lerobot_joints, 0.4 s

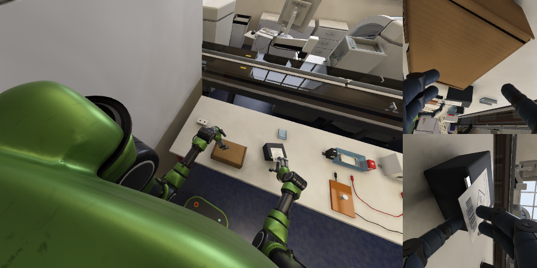R joints 10 1 84 10 -62 -26, 623 -249 78, 88 20 -43, 42 10 90, 18, tips 0 -18 146, 12 16 147, -12 18 147. L joints -3 -7 106 4 -48 -132, 539 119 138, 28 -54 -79, 86 51 -5, 79, tips 0 49 146, 12 -46 147, -12 -48 147. Torso joints 840. Base. Camera 92 35 931, 45 27 -85, 52 -86 0
{"right_j1.pos": 9.9, "right_j2.pos": 0.7, "right_j3.pos": 84.1, "right_j4.pos": 10.3, "right_j5.pos": -62.4, "right_j6.pos": -25.9, "right_grip.pos": 14, "right_thumb_x.pos": 0.0, "right_thumb_y.pos": -18.3, "right_thumb_z.pos": 145.5, "right_index_x.pos": 11.5, "right_index_y.pos": 16.1, "right_index_z.pos": 147.0, "right_middle_x.pos": -11.5, "right_middle_y.pos": 17.7, "right_middle_z.pos": 146.7, "left_j1.pos": -2.9, "left_j2.pos": -7.2, "left_j3.pos": 105.8, "left_j4.pos": 3.6, "left_j5.pos": -48.3, "left_j6.pos": -132.4, "left_grip.pos": 63, "left_thumb_x.pos": 0.0, "left_thumb_y.pos": 49.2, "left_thumb_z.pos": 145.6, "left_index_x.pos": 11.5, "left_index_y.pos": -46.2, "left_index_z.pos": 147.3, "left_middle_x.pos": -11.5, "left_middle_y.pos": -47.8, "left_middle_z.pos": 146.8, "t1.pos": 840.3, "forward.pos": 0.0, "left.pos": 0.0, "turn_left.pos": 0.0}

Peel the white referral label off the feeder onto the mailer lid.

{"right_j1.pos": 9.5, "right_j2.pos": 1.5, "right_j3.pos": 83.2, "right_j4.pos": 10.1, "right_j5.pos": -62.3, "right_j6.pos": -25.4, "right_grip.pos": 2, "right_thumb_x.pos": 0.0, "right_thumb_y.pos": -10.4, "right_thumb_z.pos": 145.5, "right_index_x.pos": 11.5, "right_index_y.pos": 6.8, "right_index_z.pos": 147.0, "right_middle_x.pos": -11.5, "right_middle_y.pos": 9.9, "right_middle_z.pos": 146.7, "left_j1.pos": 0.0, "left_j2.pos": -9.6, "left_j3.pos": 109.3, "left_j4.pos": 5.6, "left_j5.pos": -47.4, "left_j6.pos": -139.8, "left_grip.pos": 64, "left_thumb_x.pos": 0.0, "left_thumb_y.pos": 49.0, "left_thumb_z.pos": 145.6, "left_index_x.pos": 11.5, "left_index_y.pos": -48.4, "left_index_z.pos": 146.3, "left_middle_x.pos": -11.5, "left_middle_y.pos": -47.4, "left_middle_z.pos": 146.7, "t1.pos": 840.4, "forward.pos": -0.1, "left.pos": 0.1, "turn_left.pos": 0.0}
